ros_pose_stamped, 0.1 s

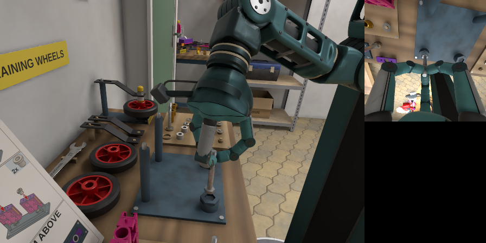R 397 -42 96, 0 0 -100, -83 -56 0, 5, tips 0 -12 136, 9 5 136, -9 5 136. Base. Camera 615 217 329, -46 -78 -43, -87 49 4
pose: {position: {x: 0.3969, y: -0.0419, z: 0.0961}, orientation: {x: 0.883, y: -0.469, z: 0.000, w: 0.001}}
gripper: {position: 0.0047}
thumb: {thumb_x: 0.0000, thumb_y: -0.0117, thumb_z: 0.1363}
index: {index_x: 0.0089, index_y: 0.0052, index_z: 0.1359}
middle: {middle_x: -0.0086, middle_y: 0.0050, middle_z: 0.1365}
base: {forward: 0.0000, left: 0.0000, turn_left: 0.000}

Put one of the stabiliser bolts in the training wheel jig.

pose: {position: {x: 0.3973, y: -0.0420, z: 0.0925}, orientation: {x: 0.883, y: -0.469, z: 0.000, w: 0.001}}
gripper: {position: 0.0000}
thumb: {thumb_x: 0.0000, thumb_y: -0.0062, thumb_z: 0.1331}
index: {index_x: 0.0034, index_y: 0.0017, index_z: 0.1316}
middle: {middle_x: -0.0016, middle_y: 0.0000, middle_z: 0.1312}
base: {forward: 0.0002, left: 0.0000, turn_left: 0.000}
